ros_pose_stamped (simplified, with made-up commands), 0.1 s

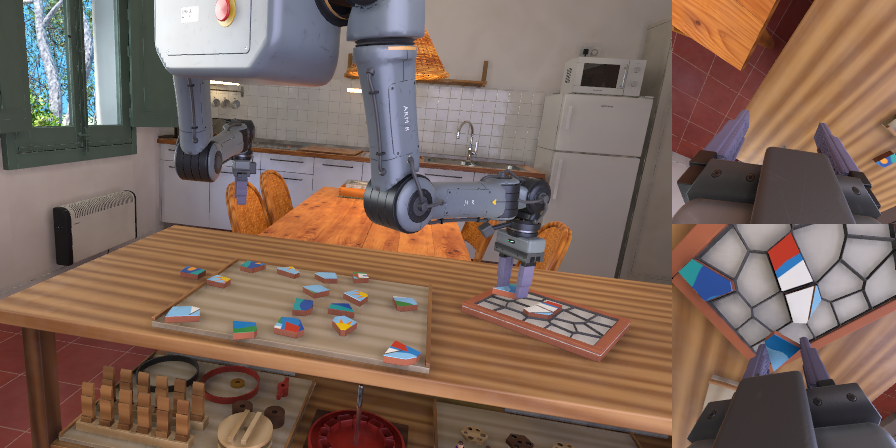R 458 -362 73, 0 0 -100, -42 -91 0, 44. L 389 495 133, 0 0 -100, -57 -82 0, 94. Base. Camera -558 -682 423, 75 62 -23, 65 -76 7
right_pose: {position: {x: 0.4582, y: -0.3623, z: 0.0732}, orientation: {x: -0.976, y: 0.216, z: 0.000, w: 0.001}}
right_gripper: {position: 0.0443}
left_pose: {position: {x: 0.3892, y: 0.4947, z: 0.1329}, orientation: {x: 0.955, y: -0.296, z: 0.001, w: 0.002}}
left_gripper: {position: 0.0940}
base: {forward: 0.0000, left: 0.0000, turn_left: 0.000}

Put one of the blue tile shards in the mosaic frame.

right_pose: {position: {x: 0.4677, y: -0.3854, z: 0.0734}, orientation: {x: -0.991, y: 0.137, z: 0.000, w: 0.001}}
right_gripper: {position: 0.0405}
left_pose: {position: {x: 0.3889, y: 0.4947, z: 0.1328}, orientation: {x: 0.955, y: -0.296, z: 0.000, w: 0.002}}
